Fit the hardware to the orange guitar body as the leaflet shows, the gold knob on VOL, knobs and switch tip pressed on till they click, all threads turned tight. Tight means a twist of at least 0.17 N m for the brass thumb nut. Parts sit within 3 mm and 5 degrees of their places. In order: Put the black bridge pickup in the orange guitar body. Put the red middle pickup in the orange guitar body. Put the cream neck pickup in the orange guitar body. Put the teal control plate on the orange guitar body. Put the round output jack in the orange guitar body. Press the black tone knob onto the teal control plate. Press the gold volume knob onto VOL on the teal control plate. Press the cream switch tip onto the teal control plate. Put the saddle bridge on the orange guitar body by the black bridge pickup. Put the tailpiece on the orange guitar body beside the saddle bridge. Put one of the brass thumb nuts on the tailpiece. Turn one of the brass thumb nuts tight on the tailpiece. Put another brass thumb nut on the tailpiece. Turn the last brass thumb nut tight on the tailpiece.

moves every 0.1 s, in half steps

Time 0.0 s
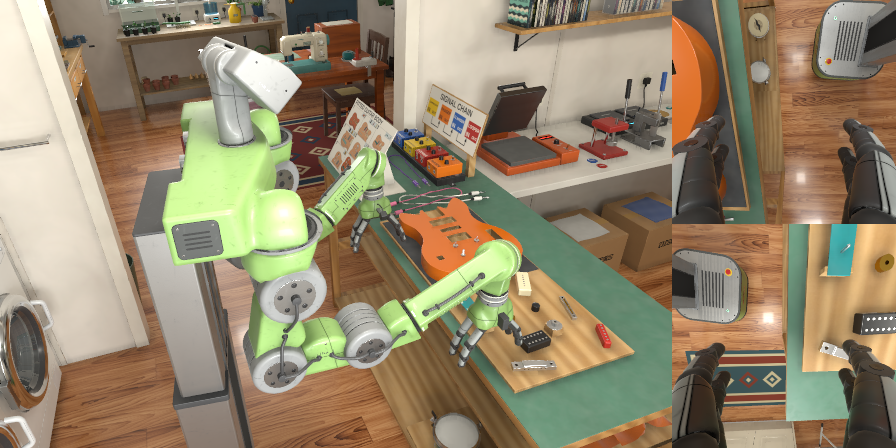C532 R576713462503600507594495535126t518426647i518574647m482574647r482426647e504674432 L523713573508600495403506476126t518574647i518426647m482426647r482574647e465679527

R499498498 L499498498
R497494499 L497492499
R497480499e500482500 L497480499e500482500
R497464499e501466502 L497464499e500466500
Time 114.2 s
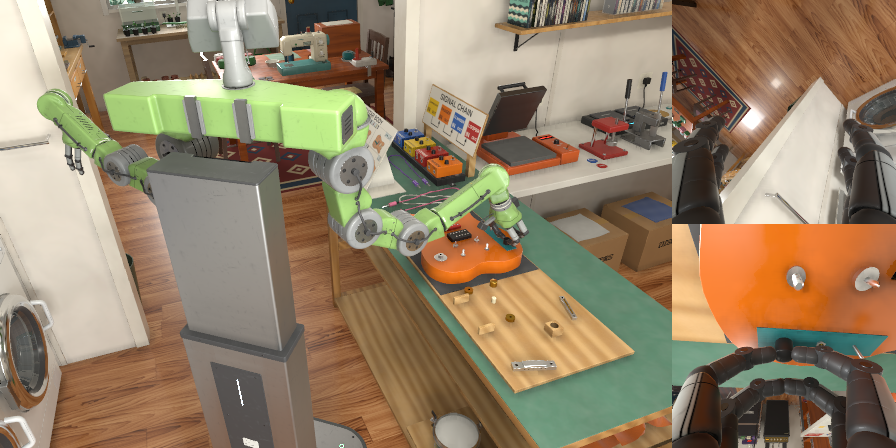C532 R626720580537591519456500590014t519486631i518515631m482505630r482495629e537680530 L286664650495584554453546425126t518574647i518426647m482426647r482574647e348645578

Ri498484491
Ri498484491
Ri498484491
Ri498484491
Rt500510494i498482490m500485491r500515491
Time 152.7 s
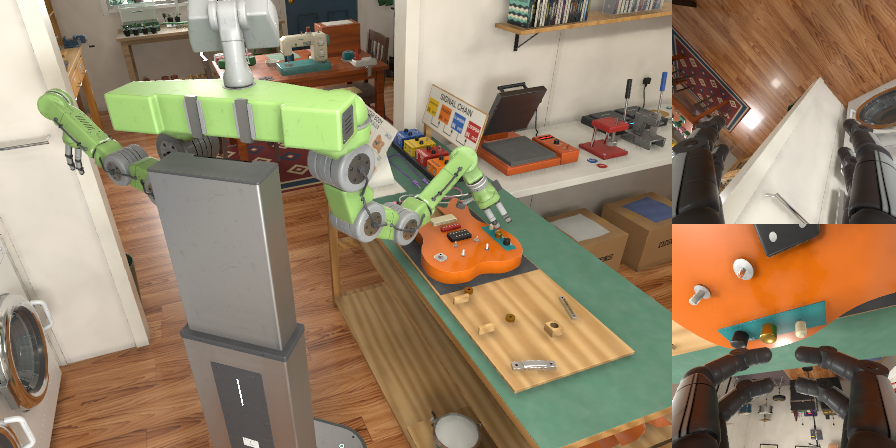C532 R621712590554584499496504600022t518481631i518519631m482519630r482481631e534680540 L286664650495584554453545425126t518574647i518426647m482426647r482574647e348645578

R543496393478458511500
R543500388474450515500
R542502391473444516500
R541504394472440519500
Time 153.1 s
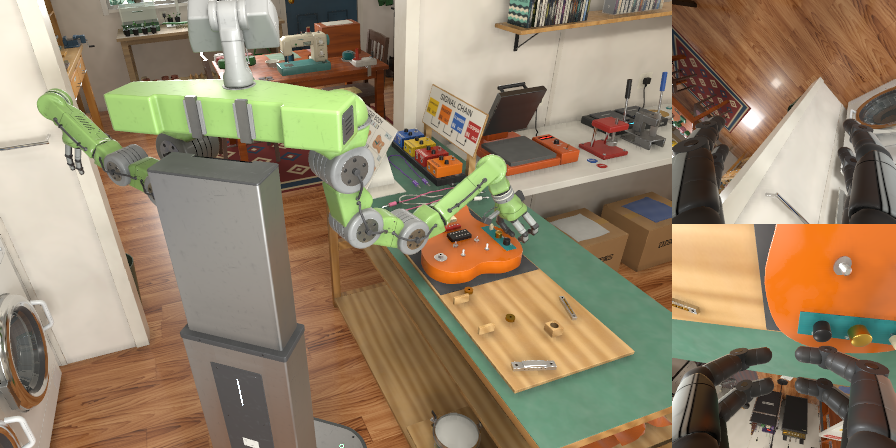C532 R630712567545589501460519590022t518481631i518519631m482519630r482481631e538679530 L287664650495584554453546425126t518574647i518426647m482426647r482574647e348645578

R538504396473438521500
R537502399474438523500
R536504397477438523500
R535504395479438524500
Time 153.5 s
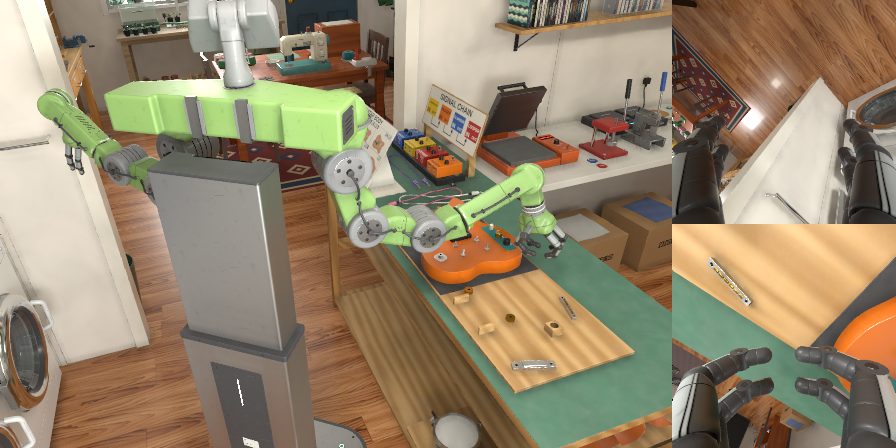C532 R637713548531595501425524562022t518481631i518519631m482519630r482481631e549672523 L287664650495584554453546425126t518574647i518426647m482426647r482574647e348645578

R535504391483440526500
R535506391486442527500
R530524403492448526500
R525544420496456521500
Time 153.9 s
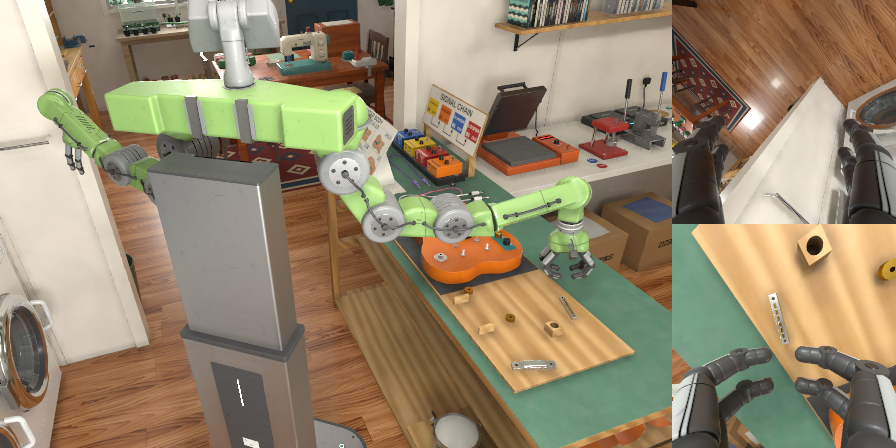C532 R645716522509600500402509516022t518481631i518519631m482519630r482481631e563660514 L287663650495584554453546425126t518574647i518426647m482426647r482574647e348645578

R514550450497470514500
R505544476498482508500
R500534493499488503500
R500524496500494500500
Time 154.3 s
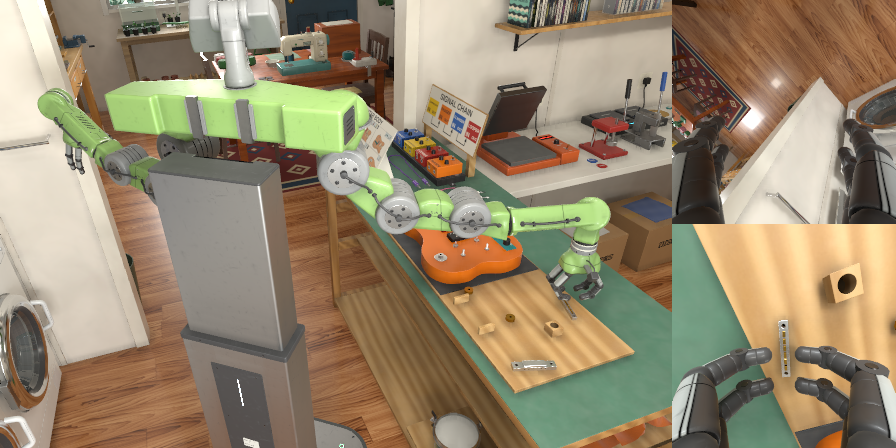C532 R647726515500600500400500499022t518481631i518519631m482519630r482481631e570655511 L287663650494584554453545425126t518574647i518426647m482426647r482574647e348645578

R499516498500496500500
R499510498
hold
hold
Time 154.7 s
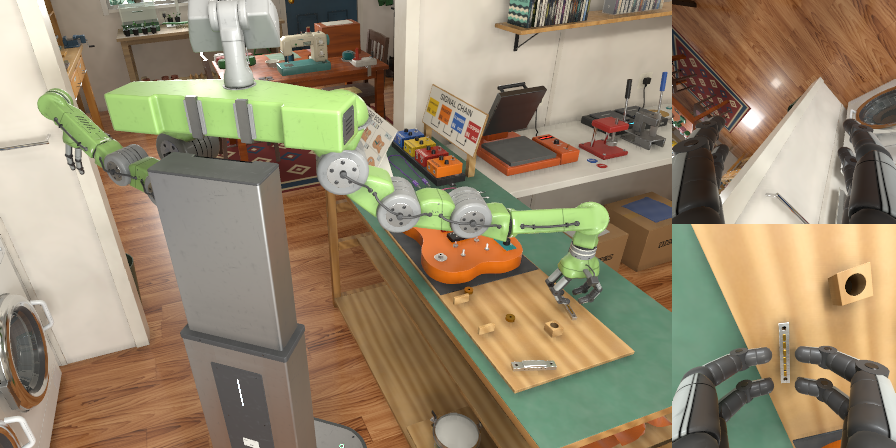C532 R647728515500600500400500497022t518481631i518519631m482519630r482481631e571655511 L287663650494584554453546425126t518574647i518426647m482426647r482574647e348645578

hold
hold
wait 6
R497498499
hold
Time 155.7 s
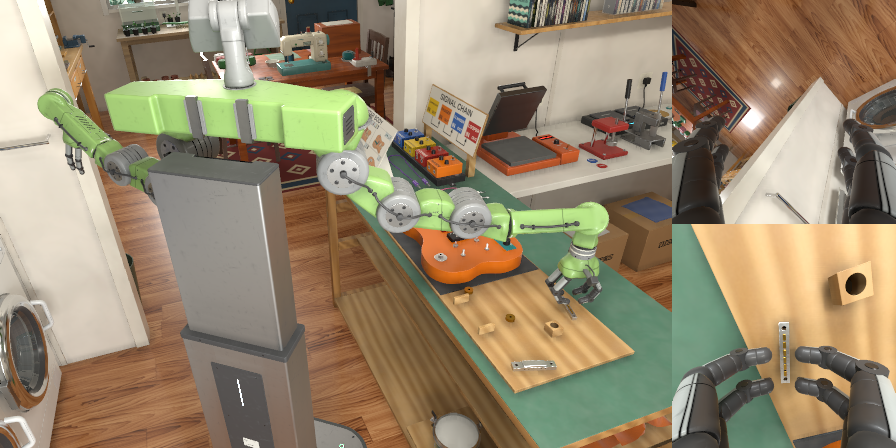C532 R647728515500600500400500497022t518481631i518519631m482519630r482481631e570655511 L287663650494584554453545425126t518574647i518426647m482426647r482574647e348645578

hold
hold
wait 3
R501518497
R501536497
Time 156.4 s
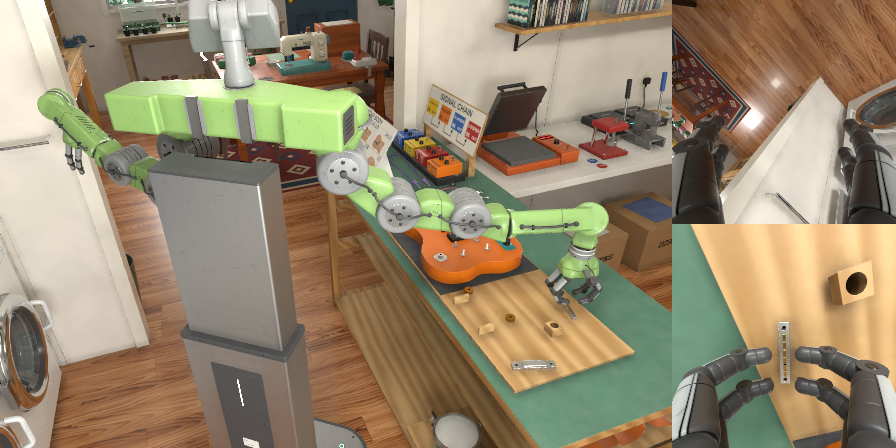C532 R647730515500600500400500497022t518481631i518519631m482519630r482481631e571656511 L287663650494584554453545425126t518574647i518426647m482426647r482574647e348645578

R499538498
R499530498502498499500
R499518498
hold
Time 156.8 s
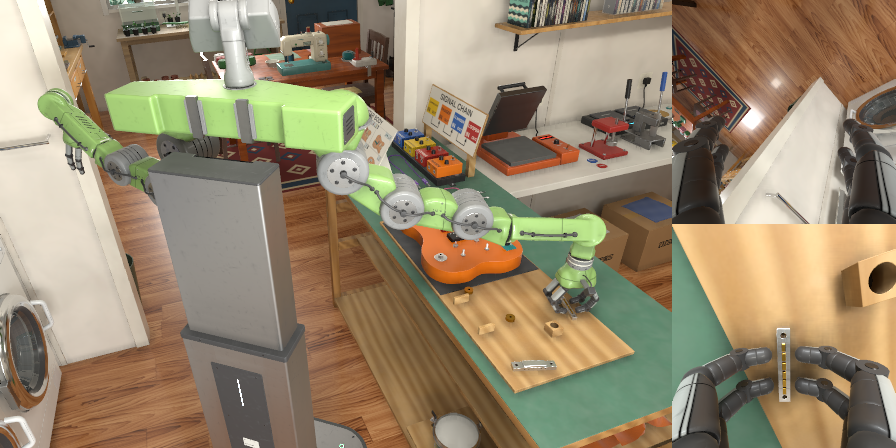C532 R647736515500600500400500496022t518481631i518519631m482519630r482481631e572656511 L287663650494584554453545425126t518574647i518426647m482426647r482574647e348645578

hold
hold
Rt500506500i500495500m500495500r500505500
hold
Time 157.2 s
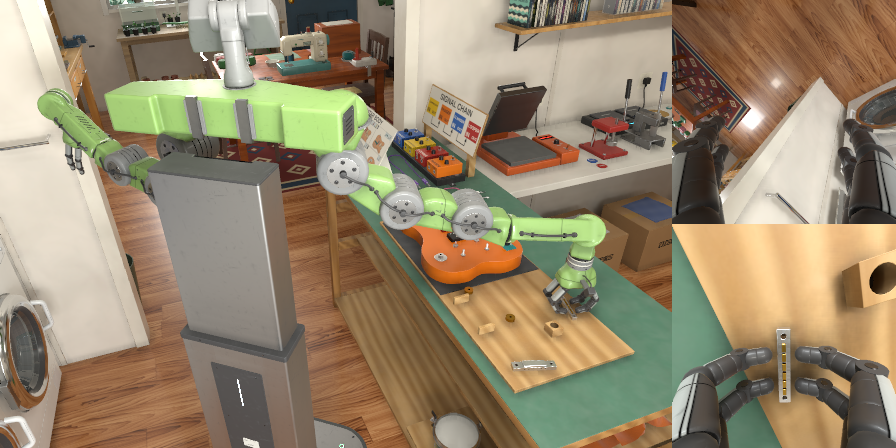C532 R647736515500600500400500496019t518483631i518518631m482518630r482482631e572656511 L287663650494584554453545425126t518574647i518426647m482426647r482574647e348645578

Ri500495500m500495500r500505500
Rt500503500i500495500m500495500r500505500
Rt500503500i500495500m500495500r500505500
Rt500498500i500499500m500499500r500501500
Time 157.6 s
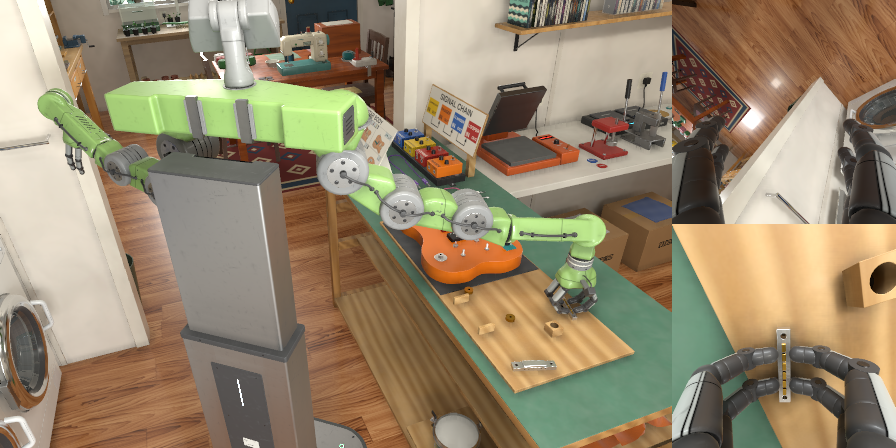C532 R647736515500600500400500496009t518488631i518513631m482513631r482487631e572656511 L287663650494584554453545425126t518574647i518426647m482426647r482574647e348645578

Rt500501497i500494496m500495496r500505496
Rt500506495i500489493m500490493r500511493
Rt500509494i500487492m500487492r500514491
Rt500507497i500489494m500488494r500513493
Rt500507496i500488493m500487493r500514492
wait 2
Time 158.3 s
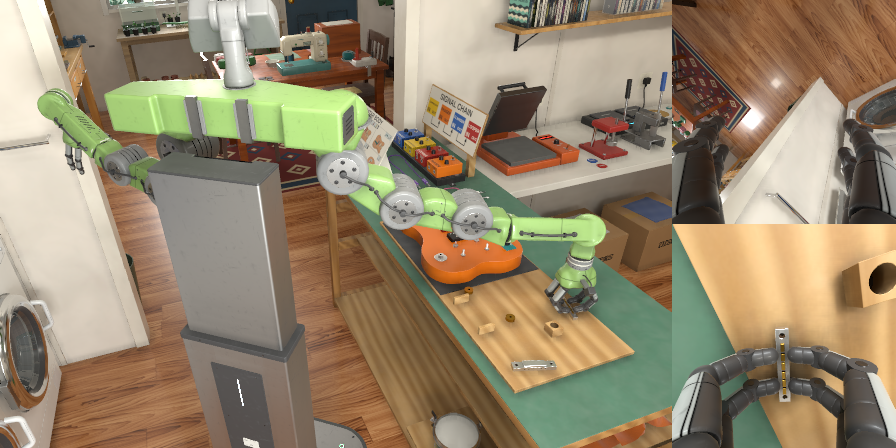C532 R647736515500600500400500496008t518488629i518511630m482512630r482488630e572656511 L287663650494584554453545425126t518574647i518426647m482426647r482574647e348645578

R499490498
R499476498500502500500
R500454500500506500500
R493438509500510500500
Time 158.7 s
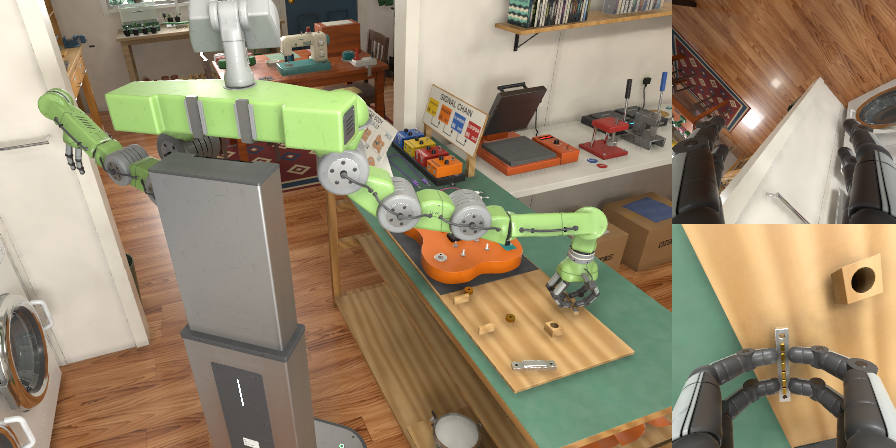C532 R647729516500600500400500499008t518488630i518511630m482512630r482488630e570657511 L287663650494584554453545425126t518574647i518426647m482426647r482574647e348645578

R481426523500518500500
R468426540500526500500
R457442556499532503500
R447462564499536503500
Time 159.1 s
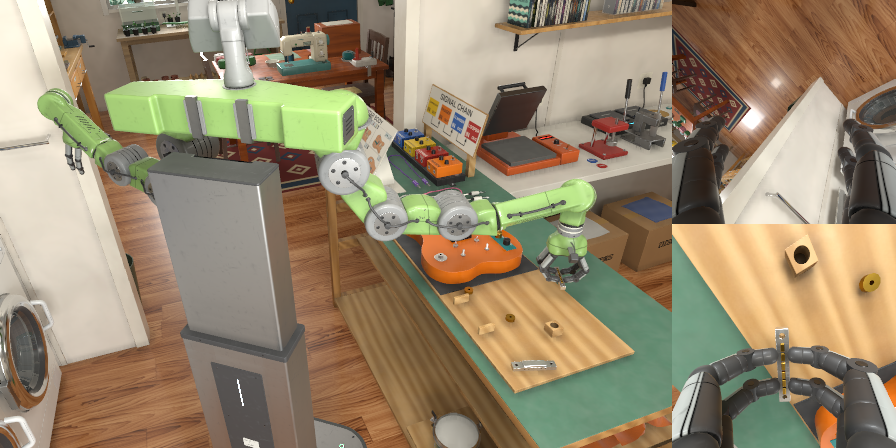C532 R639716525501600500402501520008t518488630i518511630m482512630r482488630e564659515 L287663650494584554453545425126t518574647i518426647m482426647r482574647e348645578

R447482567501536502500
R449494563501536502500
R451498559499536503500
R453500558499536503500
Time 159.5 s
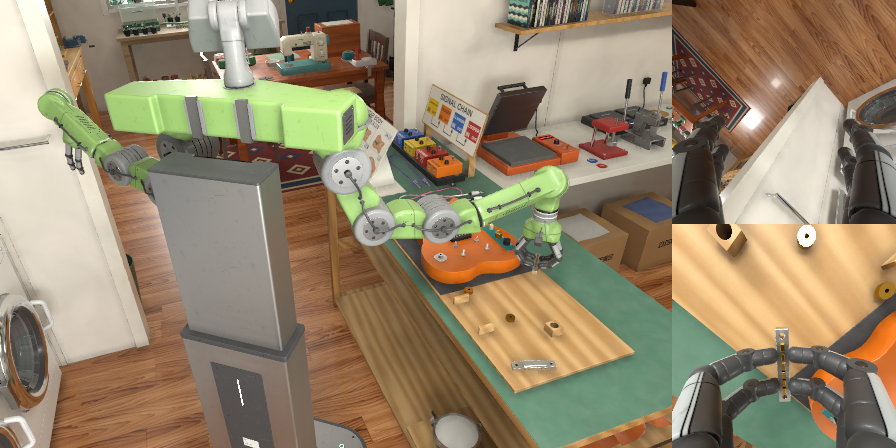C532 R628714539501600499411501545008t518488630i518511630m482512630r482488630e555664520 L287664650494584554453545425126t518574647i518426647m482426647r482574647e348645578

R453500558501536502500
R454500555501536502500e470510520 Le500502500
R454498555501534502500
R453500554500534500500
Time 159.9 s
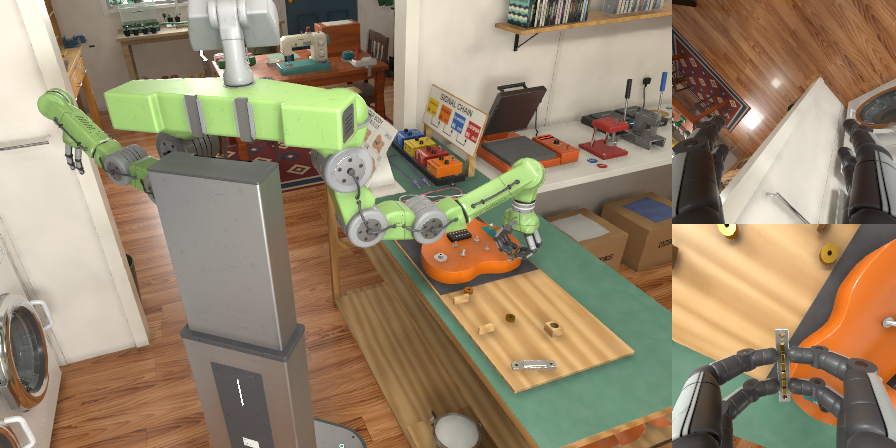C532 R618714552501600500426501567008t518488630i518511630m482512630r482488630e548668525 L287663650494584554453545425126t518574647i518426647m482426647r482574647e348645578

R453500554500536500500
R452500556501536502500
R448500561501534502500
R445500563501534502500
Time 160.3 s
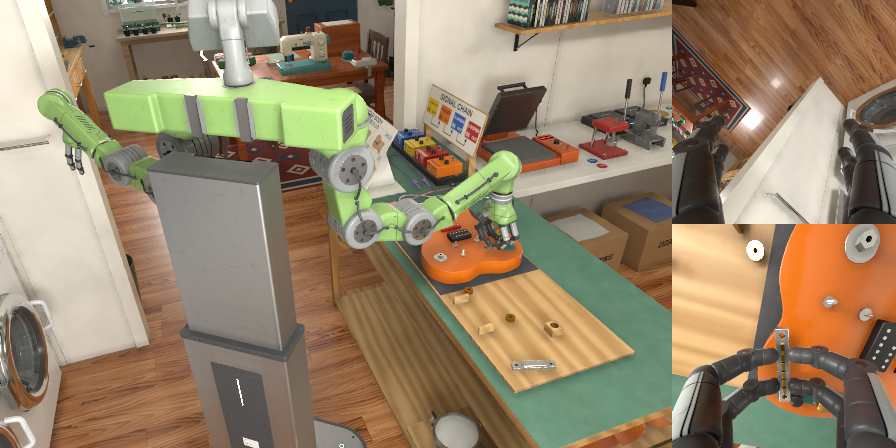C532 R606714565501600499447501585008t518488630i518511630m482512630r482488630e541671529 L287664650494584554453545425126t518574647i518426647m482426647r482574647e348645578

R443500564500534500500
R442500563500530500500
R452502552501522502500t501507497m500487492r500515491
R466502537501514502500
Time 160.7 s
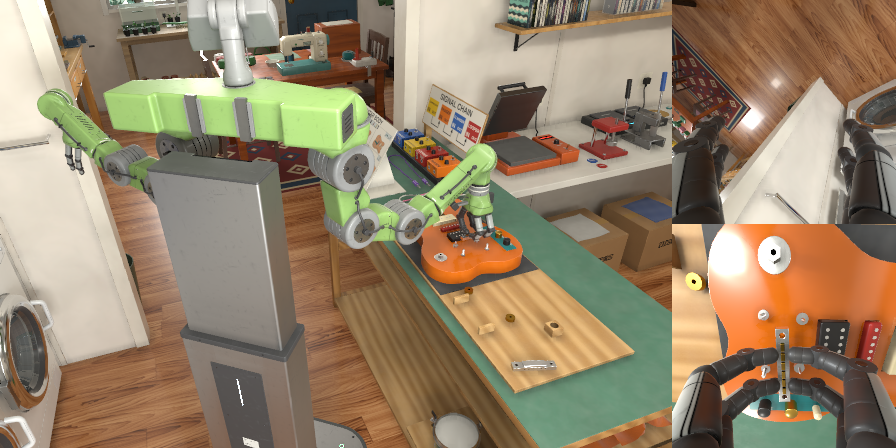C532 R595715578501600499465501594008t519488630i518511630m482512630r482488630e535674534 L286664650495584554453545425126t518574647i518426647m482426647r482574647e348645578

R479502524501508502500
R488502514501504502500
R493502509503502501500
R496502505
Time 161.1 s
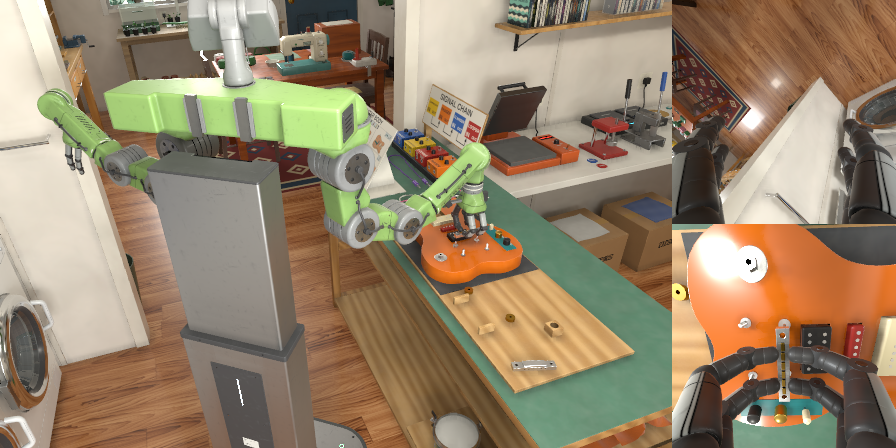C532 R592715581500600500468500595008t519488630i518512630m482512630r482488631e534675536 L287664650495584554453545425126t518574647i518426647m482426647r482574647e348645578

R498500501500502500500
R499500498
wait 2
R502498496
hold
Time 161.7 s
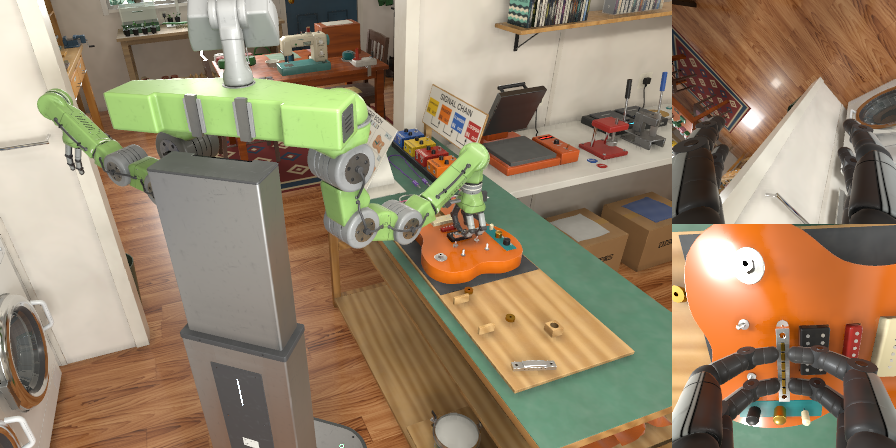C532 R591715582500600499469501595008t519488630i518512630m482512630r482488631e534675536 L287664650495584554453546425126t518574647i518426647m482426647r482574647e348645578

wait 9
R502500496
Rt499506497r500515490
hold
hold
R501502497
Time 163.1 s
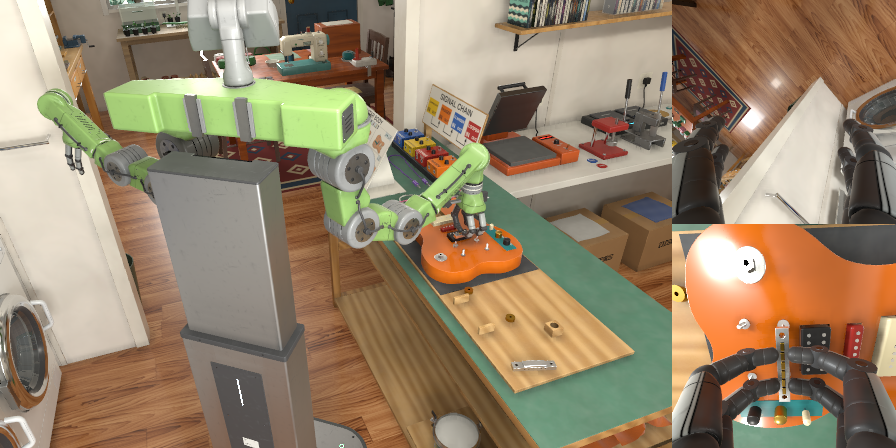C532 R592716582500600500469501595008t518488630i518511630m482512630r482488630e534675536 L287664650495584554453546425126t518574647i518426647m482426647r482574647e348645578

R501506497500498500500
R501508497
R501510497
R501512497
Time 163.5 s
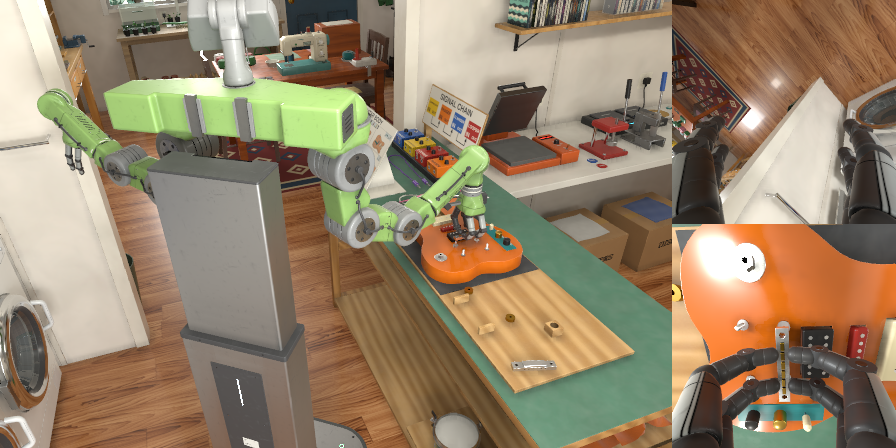C532 R592718581500600499468501595008t518488630i518511630m482512630r482488630e534676535 L286664650495584554453546425126t518574647i518426647m482426647r482574647e348645578

R501512497500498500500
R501510497
R501510497
R501510497
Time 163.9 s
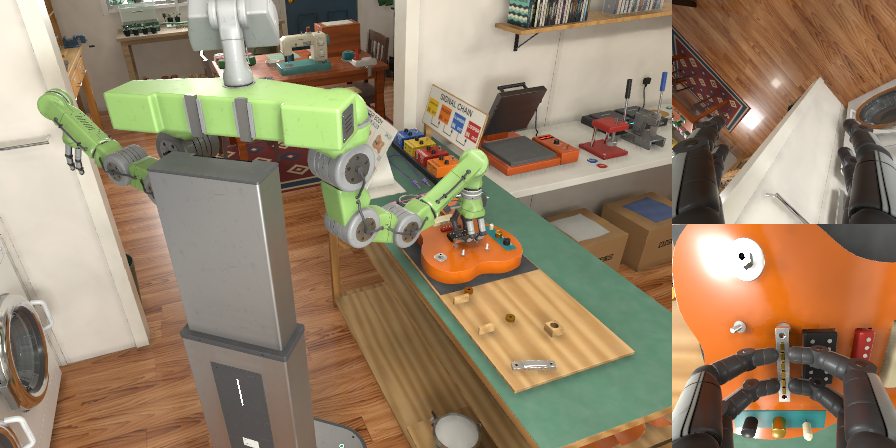C532 R592720581500600499467501595008t518488630i518511630m482512630r482488630e533677535 L286664650495584554453546425126t518574647i518426647m482426647r482574647e348645578

R501510497
R501510497
R501510497
R501510497
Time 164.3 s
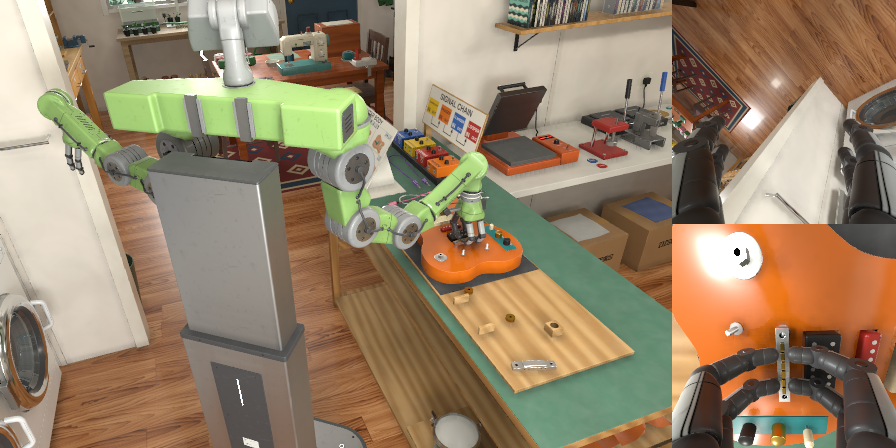C532 R592723582500600499467501595008t518488630i518511630m482512630r482488630e533678535 L287664650495584554453546425126t518574647i518426647m482426647r482574647e348645578

R501508497
hold
hold
hold
Rt500504498i500492496m500491496r500510494
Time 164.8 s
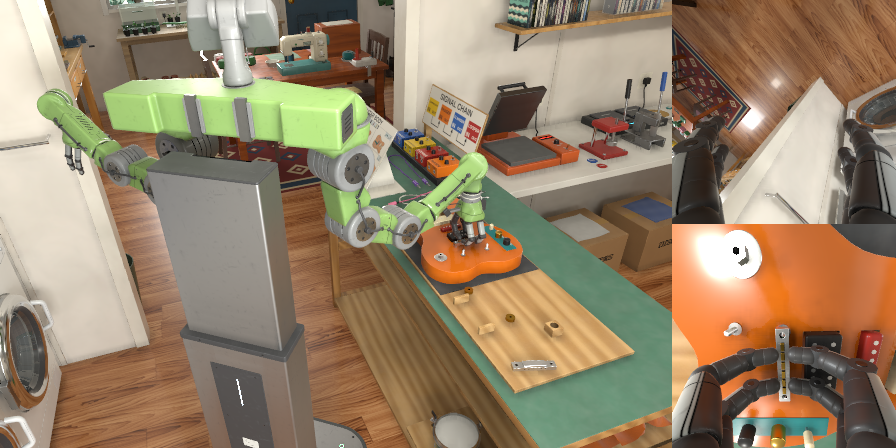C532 R592723582500600499467501595008t518488630i518511630m482512630r482488630e533679535 L286664650495584554453546425126t518574647i518426647m482426647r482574647e348645578

Rt500501500i500498499m500498499r500503499
Rt500499500i500501500m500501500r500499500
Rt500498500i500502500m500502500r500498500
Rt500497500i500503500m500503500r500497500
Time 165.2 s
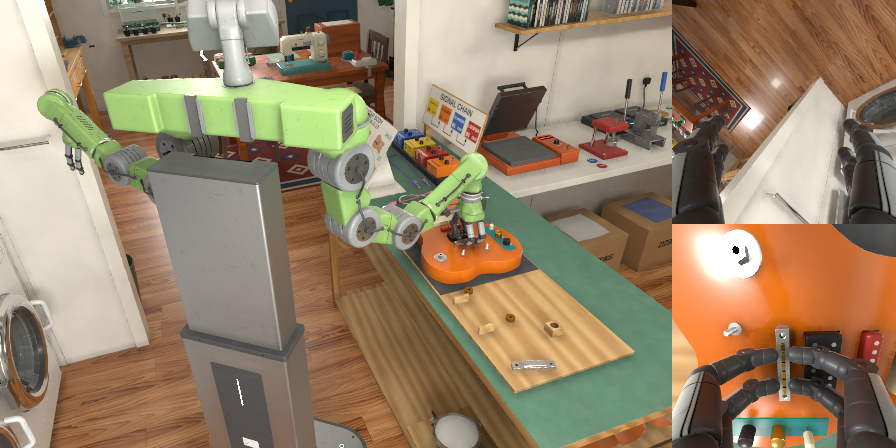C532 R592723582500600499467501595009t518487630i518512630m482512630r482487630e533679535 L286664650495584554453546425126t518574647i518426647m482426647r482574647e348645578

Rt500497500i500503500m500503500r500497500
Rt500496500i500504500m500504500r500496500
Rm500504500
R501500497
